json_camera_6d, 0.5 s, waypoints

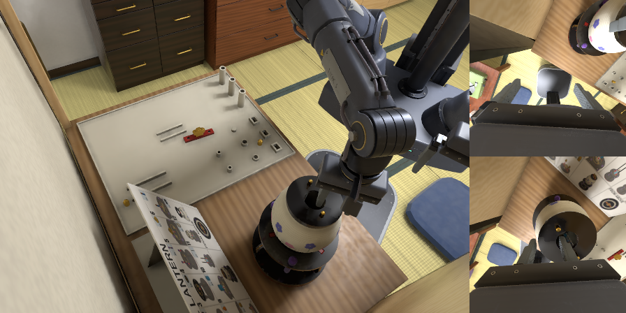R 199 95 668, -6 58 81, -95 -28 13, 46. L 410 48 642, -7 58 81, -83 -48 28, 110. Base. Camera 861, 7 -58 -81
{"right": {"position": [0.199, 0.095, 0.668], "rotation": [-0.303, 0.765, -0.568, -0.951, -0.282, 0.127], "gripper": 0.046}, "left": {"position": [0.410, 0.048, 0.642], "rotation": [-0.553, 0.658, -0.512, -0.831, -0.483, 0.276], "gripper": 0.110}, "base": [0.000, 0.000, 0.000]}

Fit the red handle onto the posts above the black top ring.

{"right": {"position": [0.194, 0.026, 0.683], "rotation": [-0.418, 0.720, -0.555, -0.906, -0.374, 0.197], "gripper": 0.028}, "left": {"position": [0.410, 0.048, 0.642], "rotation": [-0.552, 0.657, -0.513, -0.831, -0.483, 0.276], "gripper": 0.110}, "base": [0.000, 0.000, 0.000]}
